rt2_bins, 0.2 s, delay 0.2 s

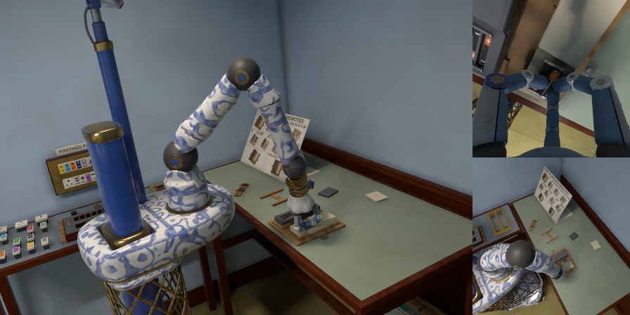R 373 -211 37, 19 11 -98, -11 -98 -14, 7, tips 0 -14 132, 8 7 131, -7 7 131. Base. Camera -424 -1153 760, 48 81 -34, 83 -55 -13

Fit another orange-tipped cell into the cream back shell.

0 128 128 128 128 128 128 255 128 126 129 130 129 129 125 130 130 128 128 128
